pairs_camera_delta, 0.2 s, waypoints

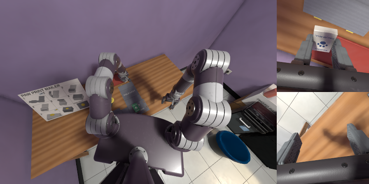R 255 92 779, 0 48 88, -99 -13 7, 94. L -143 -137 969, -1 21 98, -81 58 -13, 40. Base. Camera 1591, 0 -48 -88

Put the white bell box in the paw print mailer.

R: position x=+0 y=+0 z=+0 rotation rx=+0.1 ry=+0.0 rz=+0.0 | L: position x=+21 y=+44 z=-25 rotation rx=-0.6 ry=+0.7 rz=-0.2 grip=-10 | base forward=+0 left=+0 turn_left=+0.0
